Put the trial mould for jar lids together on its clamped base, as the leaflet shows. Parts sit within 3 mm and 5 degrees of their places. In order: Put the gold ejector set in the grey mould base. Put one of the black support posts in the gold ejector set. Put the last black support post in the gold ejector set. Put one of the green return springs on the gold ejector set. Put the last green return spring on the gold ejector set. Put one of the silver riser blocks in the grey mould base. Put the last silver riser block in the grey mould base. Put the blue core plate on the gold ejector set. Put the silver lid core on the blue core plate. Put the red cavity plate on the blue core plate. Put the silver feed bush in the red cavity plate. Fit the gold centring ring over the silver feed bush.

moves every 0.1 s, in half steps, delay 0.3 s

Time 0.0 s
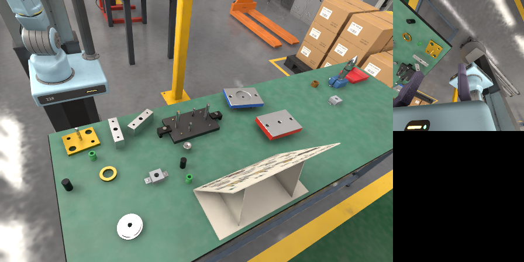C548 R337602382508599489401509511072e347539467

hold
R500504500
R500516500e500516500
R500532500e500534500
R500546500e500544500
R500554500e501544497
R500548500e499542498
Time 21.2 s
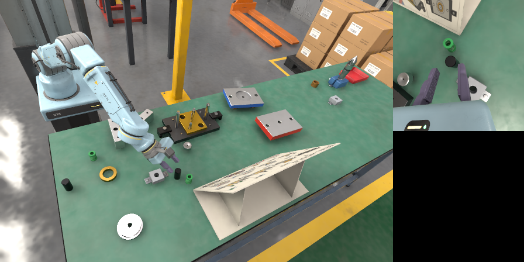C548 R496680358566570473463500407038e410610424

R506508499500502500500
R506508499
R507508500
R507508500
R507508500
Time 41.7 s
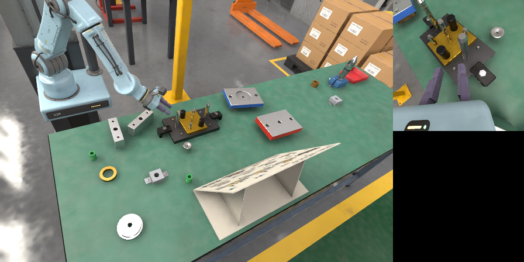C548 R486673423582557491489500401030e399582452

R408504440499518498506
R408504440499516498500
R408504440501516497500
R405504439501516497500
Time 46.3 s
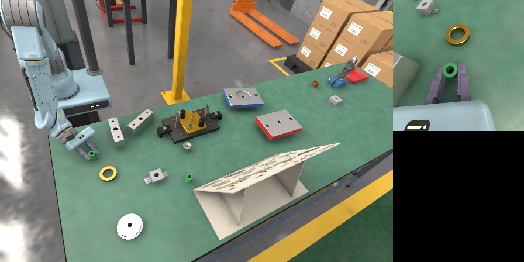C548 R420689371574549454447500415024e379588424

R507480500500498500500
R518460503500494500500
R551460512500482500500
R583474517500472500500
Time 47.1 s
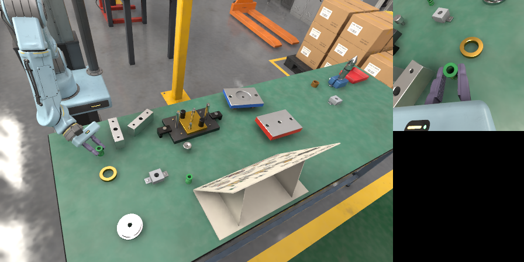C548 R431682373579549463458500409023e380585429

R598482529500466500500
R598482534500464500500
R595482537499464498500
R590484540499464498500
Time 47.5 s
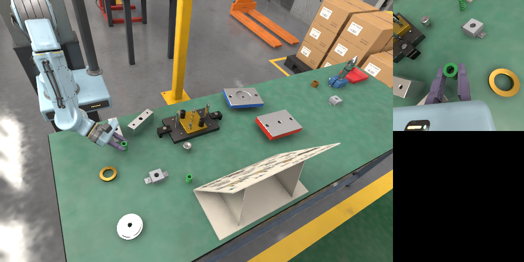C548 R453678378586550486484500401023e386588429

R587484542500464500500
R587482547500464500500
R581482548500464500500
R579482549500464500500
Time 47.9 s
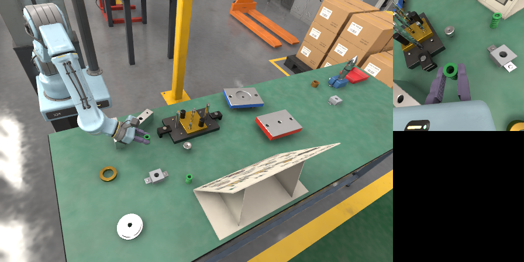C548 R474675386586550509511499401023e393593428

R575484549500464500500
R568484551500464500500
R564484551500464500500
R562484552500466500500
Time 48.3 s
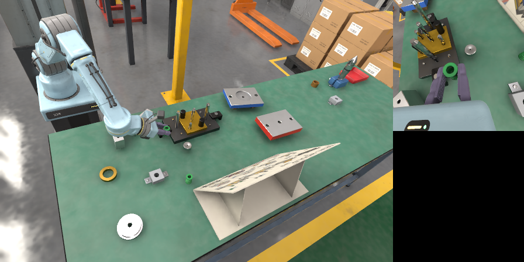C548 R492671397580550532537500407023e402600428

R559486551500466500500
R554490545500468500500
R537506532501476497500
R520520519501488497500
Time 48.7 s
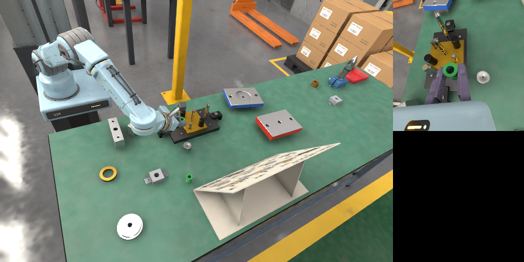C548 R507667408568551553561500421023e412610428

R508516507
R504504502500498500500
hold
hold
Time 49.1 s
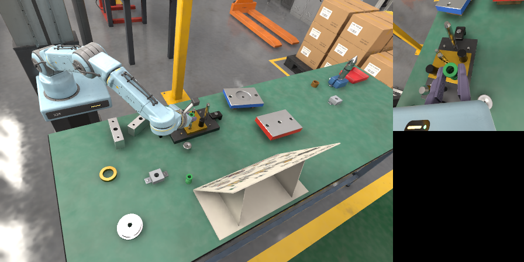C548 R515669415559550564574499433023e420621427

R498502501
R497506499
R499508498
R500510500501500502500
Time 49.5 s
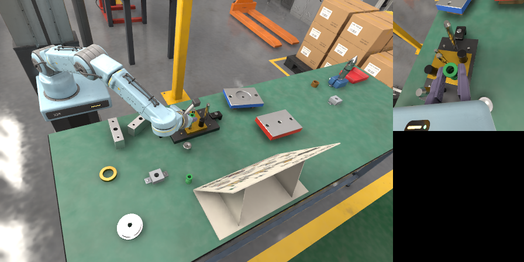C548 R515669416558550564574499433023e421622427

R500510500
R500512500
R500512500
R500510500
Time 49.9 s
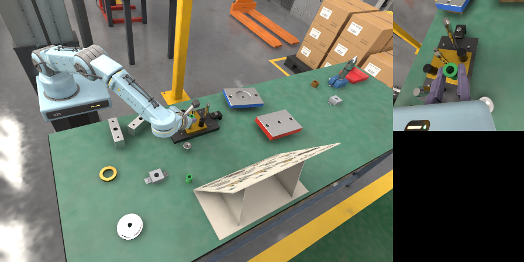C548 R515671416558550564574500433023e421623427

R500510500
R500510500
R500510500
R500510500
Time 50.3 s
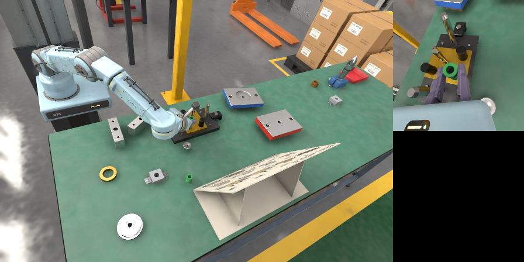C548 R515673416558550564574500433023e421624427

R500512500
R500512500
R500510500
R500510500
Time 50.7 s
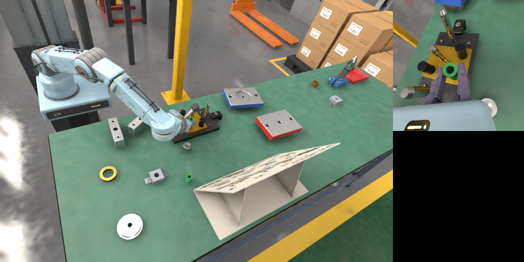C548 R515675416558550564574500433023e421625426

R500512500
R498512501
R498510501
R499508498
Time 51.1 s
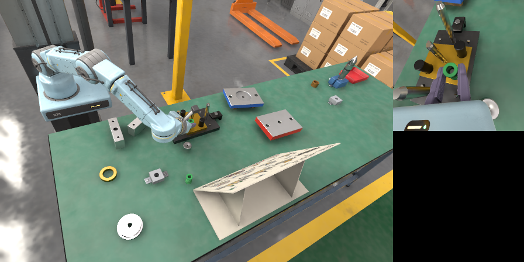C548 R515678416558550564574500433023e422626426

R499510498
R500508500
R500506500
R500508500
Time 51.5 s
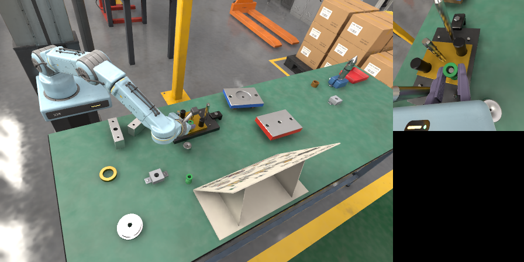C548 R515680416558550564574500433023e422627426

R500510500
hold
R500500500500500500500
hold
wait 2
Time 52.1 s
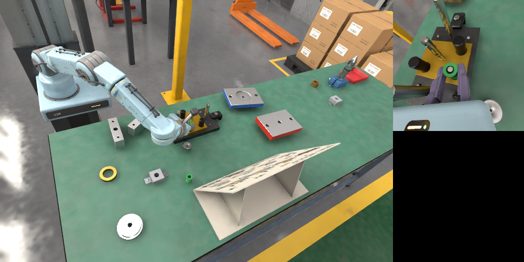C548 R515681416558550564574500433023e422627426

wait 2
R500502500498500501510
R500502500499500503507
hold
R500500500500500500500
R499498498
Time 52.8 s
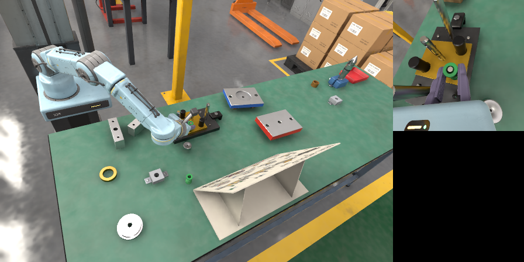C548 R515681416558550564574499433023e422627426

R491486489
R483472475
R479466459500510500500
R480470449498522501500
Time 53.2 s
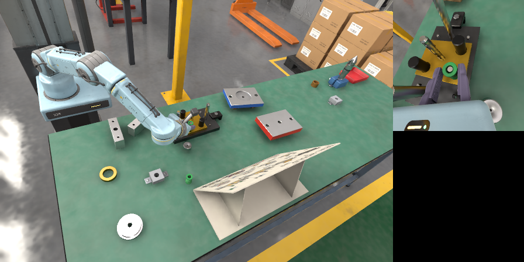C548 R515681415558550564574500433030e422627426

R484480444498530501500
R492494449499534503500
R497502451498538504500
R495502452497540502509
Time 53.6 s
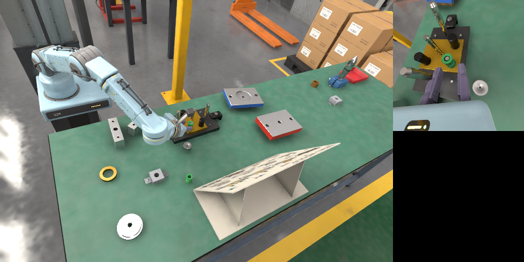C548 R510674406564551557567500426030e418622424

R494502450498538501500
R494502450499538503506
R494502450499540503500
R495502452499538503500
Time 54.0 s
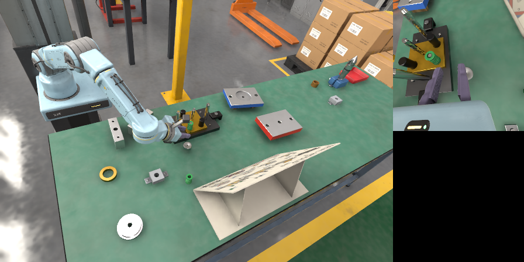C548 R509674395577553537543500410034e414615425

R493502448499538503500
R494502450498538501500
R493502451498538501500
R493502451499540503500
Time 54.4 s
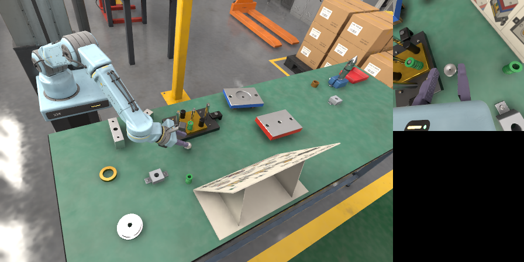C548 R508675384583554513516500401039e413611428

R492502449499540503500
R493502451499538503500
R492502449501538502500
R493502451501538502500
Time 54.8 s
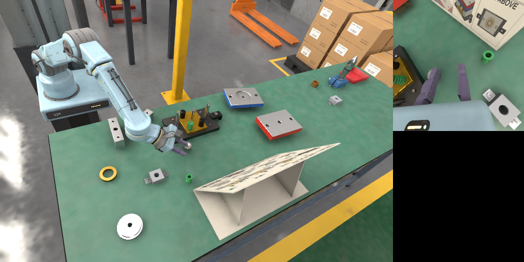C548 R507675373582556489487500401037e414609430

R493510451499536503500
R498518453499534503503
R505530465501524502500
R512538481500510500500
